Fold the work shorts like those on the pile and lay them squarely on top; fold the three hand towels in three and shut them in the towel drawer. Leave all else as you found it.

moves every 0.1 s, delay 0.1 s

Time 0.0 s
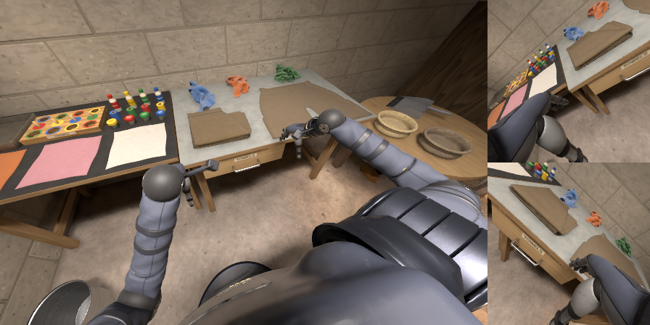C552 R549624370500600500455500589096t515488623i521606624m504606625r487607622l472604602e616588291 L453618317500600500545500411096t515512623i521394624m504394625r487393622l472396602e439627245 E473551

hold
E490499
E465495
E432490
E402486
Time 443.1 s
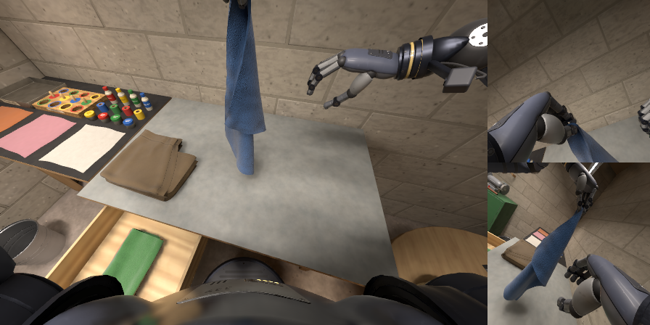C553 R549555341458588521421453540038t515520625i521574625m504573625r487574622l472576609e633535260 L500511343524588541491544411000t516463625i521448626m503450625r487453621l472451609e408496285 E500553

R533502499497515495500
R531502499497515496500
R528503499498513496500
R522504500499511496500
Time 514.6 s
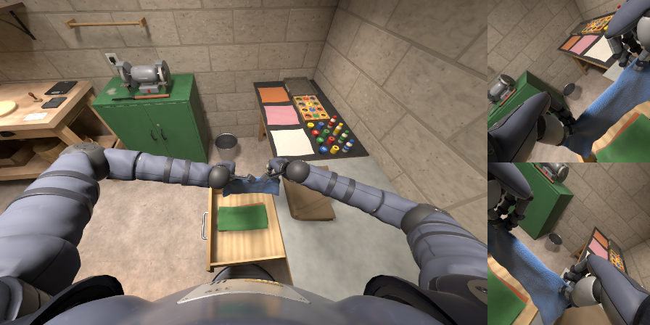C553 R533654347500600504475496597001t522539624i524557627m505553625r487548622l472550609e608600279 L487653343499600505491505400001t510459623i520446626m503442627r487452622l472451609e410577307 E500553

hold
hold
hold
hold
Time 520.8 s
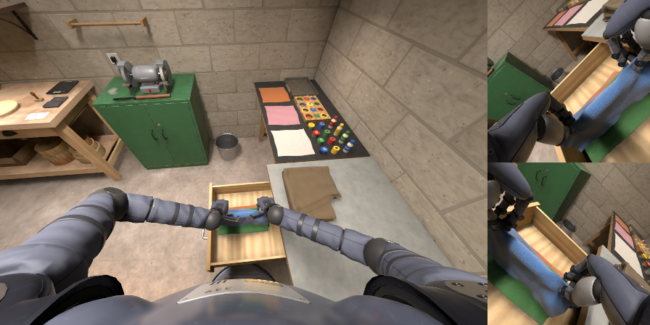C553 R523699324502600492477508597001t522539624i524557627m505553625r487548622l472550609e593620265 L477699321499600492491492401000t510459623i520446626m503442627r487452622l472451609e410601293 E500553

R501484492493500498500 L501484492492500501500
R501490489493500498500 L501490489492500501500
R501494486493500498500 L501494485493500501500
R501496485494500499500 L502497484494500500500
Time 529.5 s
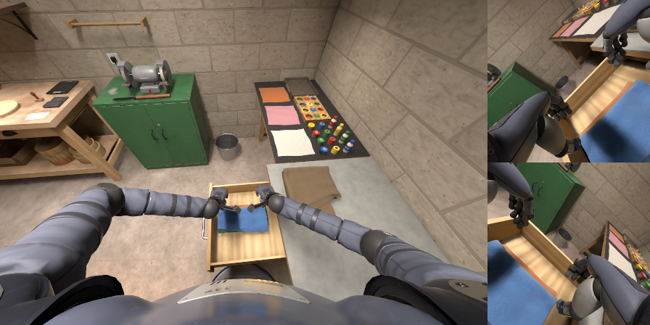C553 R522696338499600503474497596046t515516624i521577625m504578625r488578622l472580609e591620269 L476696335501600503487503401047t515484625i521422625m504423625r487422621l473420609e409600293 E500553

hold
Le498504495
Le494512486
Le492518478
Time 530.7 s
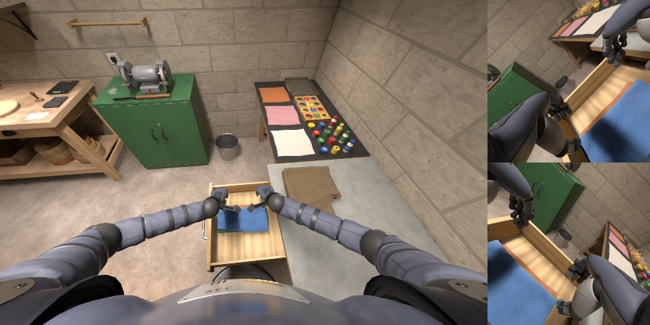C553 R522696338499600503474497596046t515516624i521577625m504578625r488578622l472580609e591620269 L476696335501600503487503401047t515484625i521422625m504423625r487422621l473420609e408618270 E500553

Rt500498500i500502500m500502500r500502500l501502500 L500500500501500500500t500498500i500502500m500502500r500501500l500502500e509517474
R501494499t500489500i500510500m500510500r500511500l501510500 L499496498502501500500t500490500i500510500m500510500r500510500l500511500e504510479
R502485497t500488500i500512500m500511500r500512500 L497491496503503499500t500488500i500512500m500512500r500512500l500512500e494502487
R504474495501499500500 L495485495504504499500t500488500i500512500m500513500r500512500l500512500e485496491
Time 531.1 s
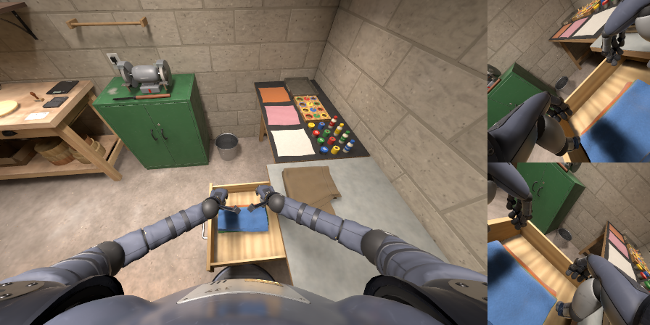C553 R522694338499600503474497596059t515510624i521584626m504584625r488585622l472588610e591620269 L475695334501600505486505401035t515478625i521429626m504429626r487428621l472427609e410623262 E500553

R505465493i500503500l500502499 L493481492505505499500t500488500i500512500m500511500r500511500l500510500e480493490
R508459492 L491478491507506498500t500496500i500506500m500506500r500505500l500505500e477490489
R510457490500499500500 L490478489508507498500t500495500i500505500m500504500r500505500l500504500
R512456490 L489479489508507498500t500496499i500503499m500502499
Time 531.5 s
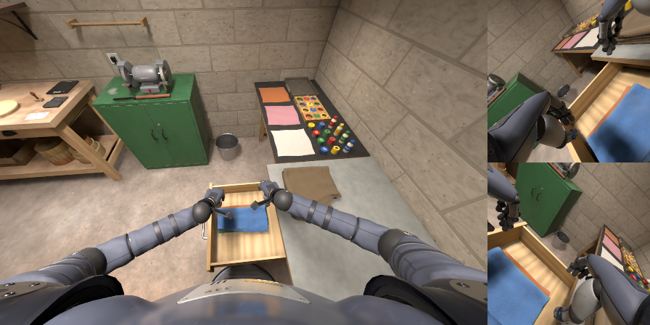C553 R525679335499600504473495596070t515504624i521589626m504589625r488590622l473588610e599615268 L472687331504599513478514403011t515467625i521441626m504441626r487440622l472438609e402620258 E500553

R513457491501499500500 L489480490507507498500t500498500i500502500r500501500l500501500
R514458491e523480500 L488483490508508497500t500499500r500501500
R514459492 L486486491509509495500
R516460492499499500500 L485488491510511493500
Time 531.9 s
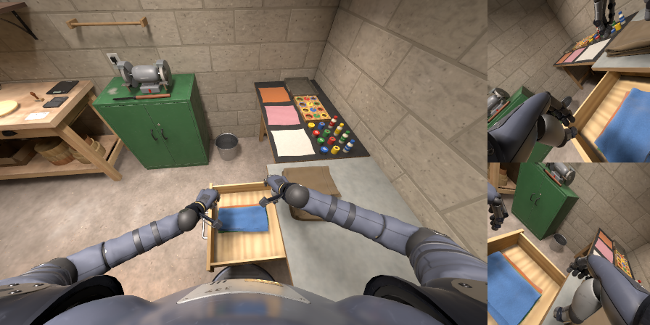C553 R531658330498600506472494596070t515504624i521589626m504589625r488590622l473588610e611606267 L467677327511596526467528410006t515464625i521443626m504443625r487442622l472440609e389613250 E500553

R519461492498498500500 L485489490511512492500
R522462492 L485489490511512491500
R523462492499499500500 L486489490511512491500
R526462492499499499500 L486490491511513491500
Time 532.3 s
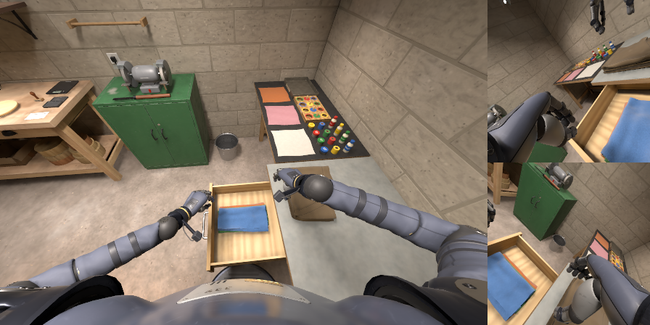C553 R539644327498600504470495595070t515504624i521589626m504589625r488590622l473588610e619598266 L462673324526590536457544421006t515464625i521443626m504443625r487443622l472440609e384609240 E500553

R528463492498499499500 L484493490511513491500
R529464493 L481495490511512492500e535521452
R531465493499499500500 L480495490511511492500
R533466493499499500500 L481496491511511491500
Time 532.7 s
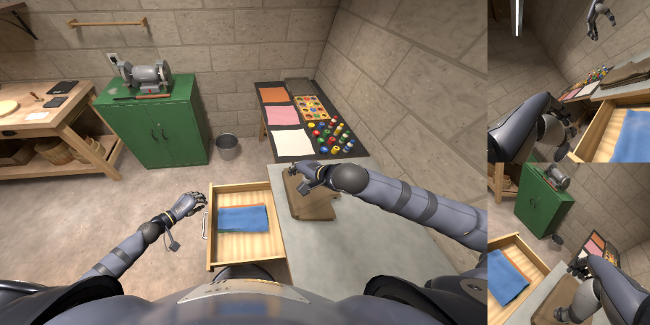C553 R551628324499600503469497595070t515504624i521589626m504589625r488590622l473588610e629583261 L455669320544579543450561439006t515464625i521443626m504443625r487443622l472440609e392615220 E500553

R535466494498499500500 L482496493511512491500
R534468495 L482497493511512491500
R533471495499499500500 L483498494510511492500
R529477496 L486499495508509493500
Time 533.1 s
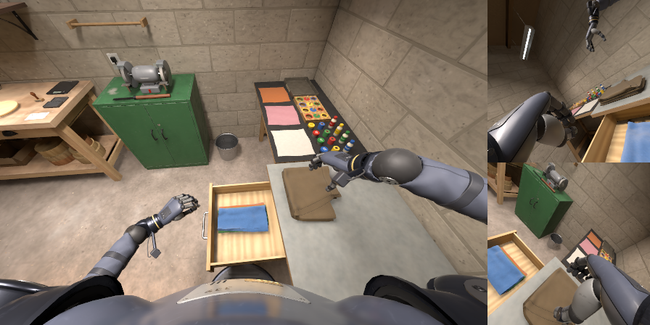C553 R566614321499600501467499595070t515504624i521589626m504589625r488590622l473588610e637564249 L448667317561565546450576458006t515464625i521443626m504443625r487443622l472440609e399619217 E500553

R523482497499499500500 L489500496506507495500
R514489498 L494500498503504497500
L498500500501502499500
hold
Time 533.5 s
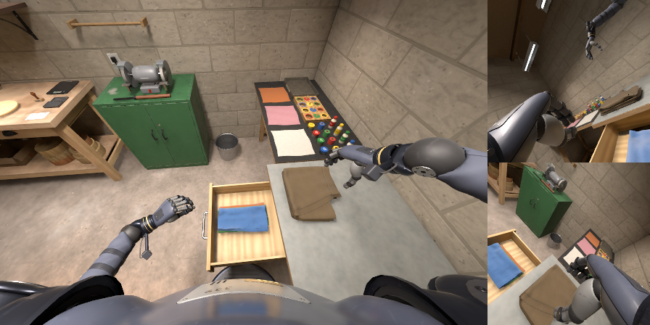C553 R574607320499600500466500594070t515504624i521589626m504589625r488590622l473588610e639552240 L444666315568557545452582469006t515464625i521443626m504443625r487443622l472440609e400620222 E500553

hold
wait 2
R500501500
R500503500e500504500 L500503500e502505499
R500508500e500508500 L500508500e502510499
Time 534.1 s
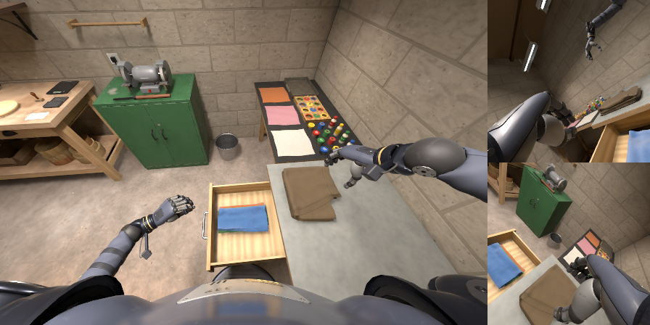C553 R574608320499600500466500594070t515504624i521589626m504589625r488590622l473588610e639552240 L444666315569557545452582469006t515464625i521443626m504443625r487443622l472440609e400621222 E500553

R500513500e500513500 L500514500e501514500
R500518500e500518500 L500518500e500518500
R500522500e500522500 L500522500e500521501
R500525500e500523500 L500526500e501523502
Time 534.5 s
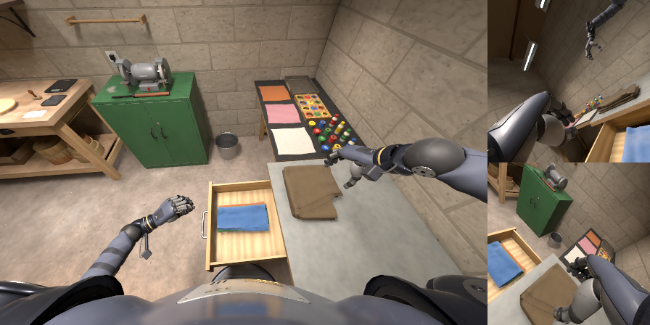C553 R574608320499600500466500594070t515504624i521589626m504589625r488590622l473588610e639551240 L444667315569557545452582469006t515464625i521443626m504443625r487443622l472440609e400621222 E500553

R500526500e500522500 L500526500e502523502
R500524500e500522500 L500523500e501522501
R500521500e500521500 L500521500e500521500
R500520500e500521500 L500521500e500521500
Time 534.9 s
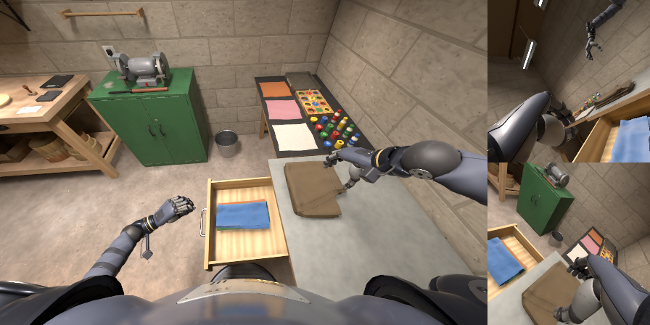C553 R574609320499600500466500594070t515504624i521589626m504589625r488590622l473588610e639552240 L444668315569557545452582469006t515464625i521443626m504443625r487443622l472440609e401621222 E500553

R500521499e500521500 L500521500e500521500
R500520500e500521500 L500520500e499521500
R500521500e500521500 L500521500e500521500
R500521500e500521500 L500520500e500521500
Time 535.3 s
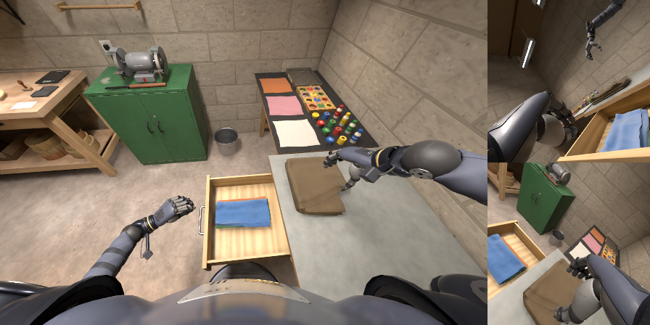C553 R574609320499600500466500594070t515504624i521589626m504589625r488590622l473588610e639552240 L444668315569557545452582469006t515464625i521443626m504443625r487443622l472440609e401621222 E500553

R500521500e500521500 L500520500e500521500
R500521500e500521500 L500521500e500521500
R500520500e500521500 L500521499e500521500
R500520500e500520500 L500520500e500521500
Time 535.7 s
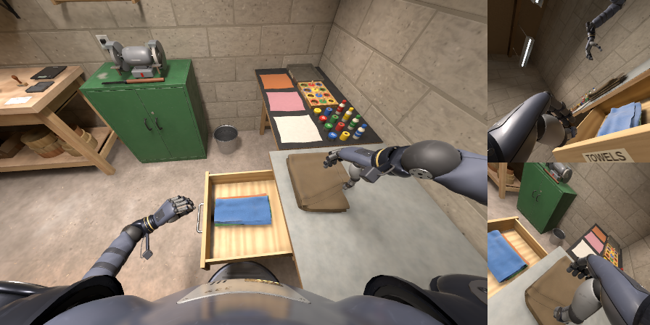C553 R574609320499600500466500594070t515504624i521589626m504589625r488590622l473588610e639552240 L444668315569557545452582469006t515464625i521443626m504443625r487443622l472440609e401621222 E500553

R500520500e500520500 L499520500e499520500
R500520499e500520500 L500520500e499520500
R500520500e500521500 L500521500e500521500
R500521500e500521500 L500521500e500521500
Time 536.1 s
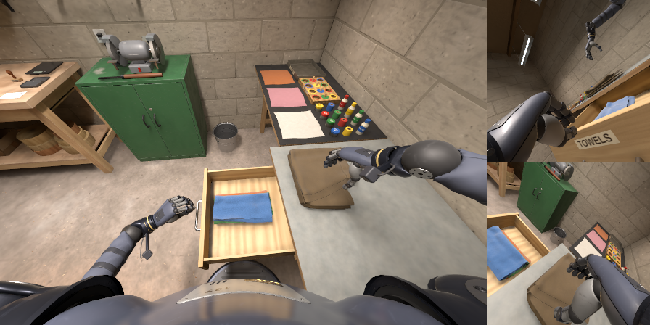C553 R574609320499600500466500594070t515504624i521589626m504589625r488590622l473588610e639552240 L444668315569557545452582469006t515464625i521443626m504443625r487443622l472440609e400621222 E500553

R500521500e500521500 L500521500e500521500
R500520500e500521500 L500520500e500521500
R500519500e500521500 L500519500e500521499
R500516500e500520499 L500516500e498519498
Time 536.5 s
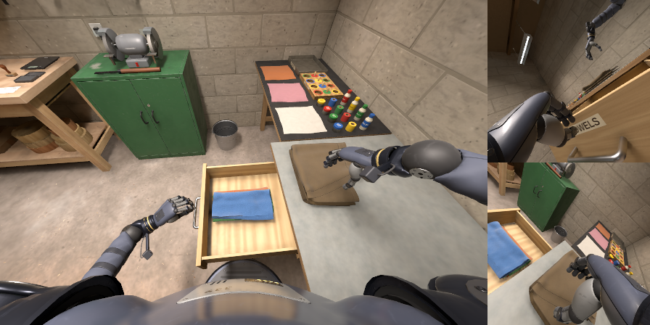C553 R574609320499600500466500594070t515504624i521589626m504589625r488590622l473588610e639553240 L444668315569557545452582469006t515464625i521443626m504443625r487443622l472440609e401622222 E500553

R500512500e500516499 L500512499e497515498
R500507500e500509500 L500507499e499509499
hold
hold
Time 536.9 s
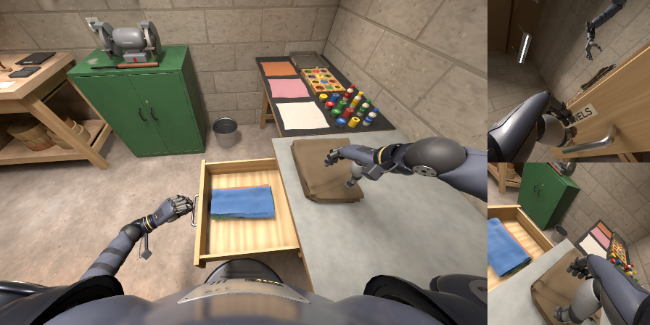C553 R574607320499600500466500594070t515504624i521589626m504589625r488590622l473588610e639551240 L444666315569557545452582469006t515464625i521443626m504443625r487443622l472440609e400620221 E500553

hold
hold
L503500500
L506500501
L508500501
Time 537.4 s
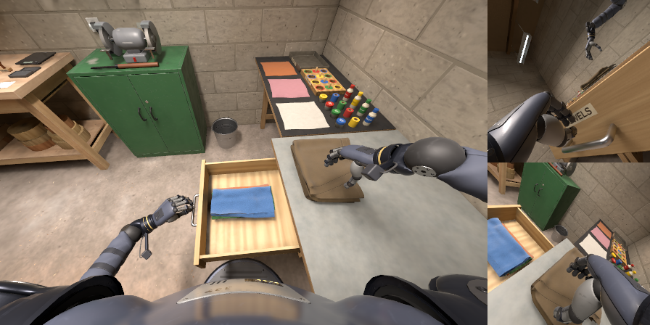C553 R574608320499600500466500594070t515504624i521589626m504589625r488590622l473588610e639552240 L445666315569557545452582469006t515464625i521443626m504443625r487443622l472440609e400621221 E500553

L509500501
L510501501
L511500501
L513500501
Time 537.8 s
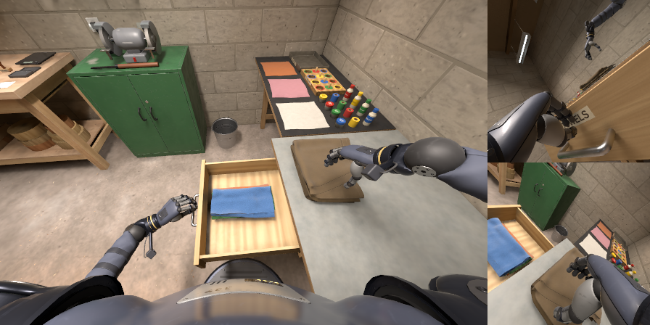C553 R574608320499600500466500594070t515504624i521589626m504589625r488590622l473588610e639552240 L449667316568557545452582469005t515464625i521445625m504443625r487443622l472440609e402622221 E500553

L518501501i501496501
L523501501i501492502
L526501501i501490503
L527501502i501488504
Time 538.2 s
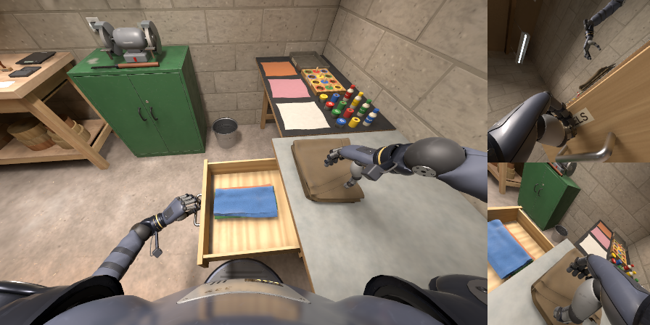C553 R574607320499600500466500594070t515504624i521589626m504589625r488590622l473588610e640552240 L454666317568557545452582469003t515464625i520450623m504443625r487443622l472440609e404622222 E500553

L529501502i501487504
L531500502i502486504
L532500503i502486504
L532499503i502485504
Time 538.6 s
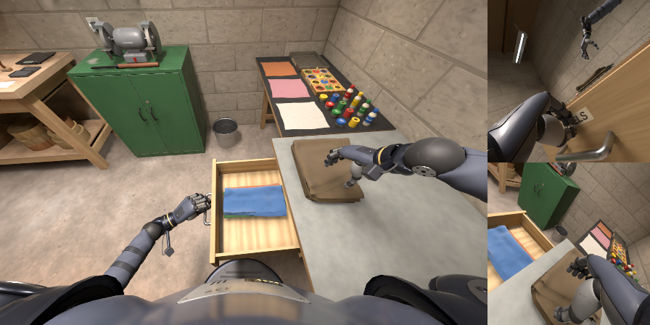C553 R574607320499600500466500594070t515504624i521589626m504589625r488590622l473588610e639552240 L466667318568558545452582469004t515464625i521447624m504443625r487443622l472440609e409625222 E500553

L533499503i501485504
L533499503i501484504
L532499503i501483504
L532498504i501483504e518508504
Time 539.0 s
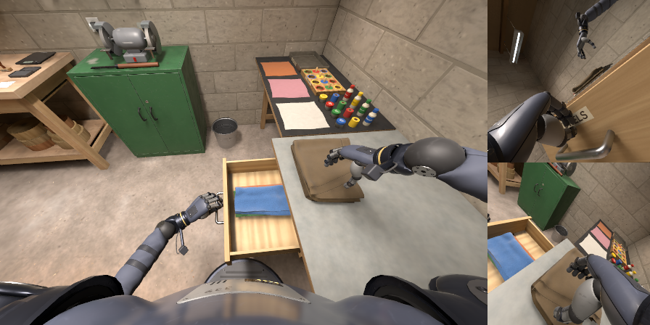C553 R574607320499600500466500594070t515504624i521589626m504589625r488590622l473588610e639552240 L477667319568558545452582469004t515464625i521446624m504443625r487443622l472440609e412627223 E500553

L532498504i501483504
L532498504i501482504
L532498504
L532498504i502482504
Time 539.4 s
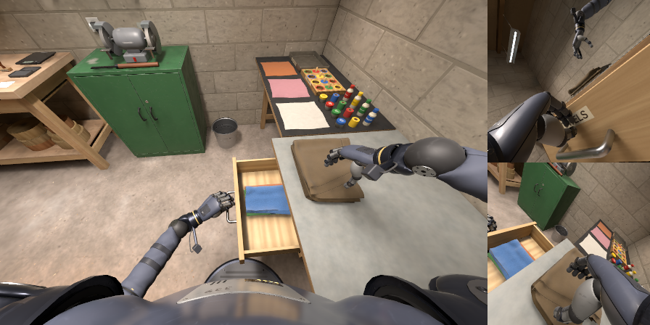C553 R574607320499600500466500594070t515504624i521589626m504589625r488590622l473588610e639552240 L489667320568558545452582469005t515464625i521445624m504443625r487443622l472440609e418630225 E500553

L532498504
L533499503
L532499503
L531498503
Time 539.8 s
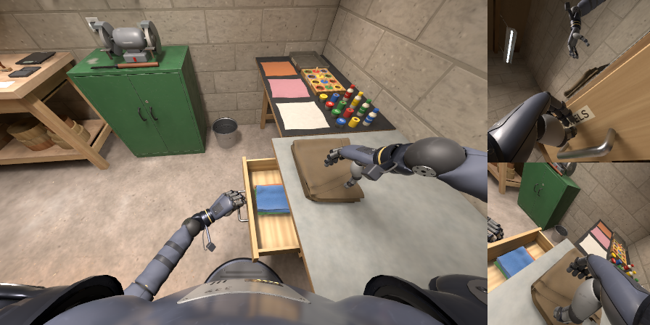C553 R574607320499600500466500594070t515504624i521589626m504589625r488590622l473588610e639552240 L501667321568558545452582469006t515464625i521442625m504443625r487443622l472440609e424632228 E500553

L530498504
L529498503
L528498503
L527498503i501485504
